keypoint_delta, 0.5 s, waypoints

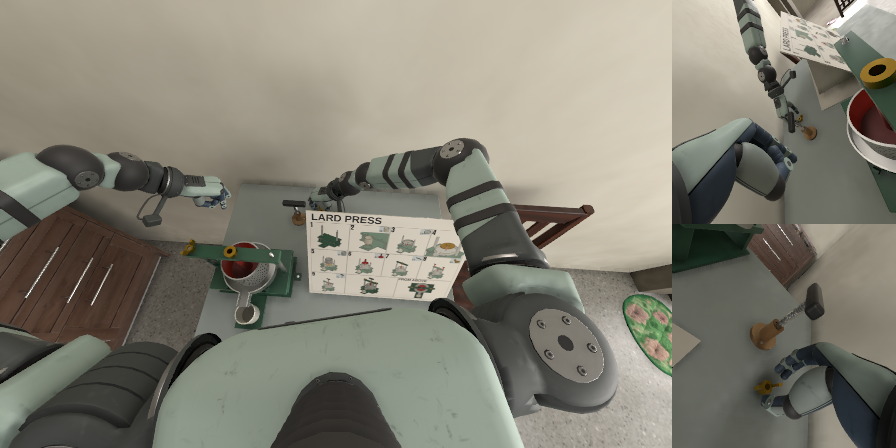R -53 704 404, 0 100 1, -95 -1 32, 31, tips 12 17 105, 20 60 106, 6 61 105, -8 34 55. L -295 507 297, 0 100 0, -90 0 -43, 0, tips 18 -37 68, 14 -41 105, 5 -36 63, -8 -34 56. Base. Head -8 64. Camera 738, 0 90 43, 100 0 0

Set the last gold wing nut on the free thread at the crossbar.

R500523500482500506517500494t500508500i500488500m500489500r500500499 L500500500t500500500i500501500m500500499r500500500 B500500500 E500500
